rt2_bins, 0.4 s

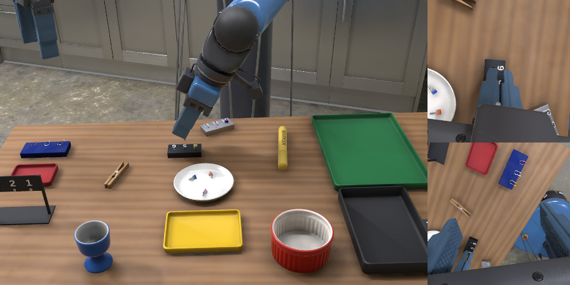R 621 -110 232, 7 1 -100, -53 -85 -5, 94. L 537 110 56, 14 -45 -88, -95 -30 0, 6. Camera 1246 491 547, -76 -34 -55, -39 92 -3

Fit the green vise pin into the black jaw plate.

0 128 128 128 128 128 128 0 130 128 118 128 128 128 255
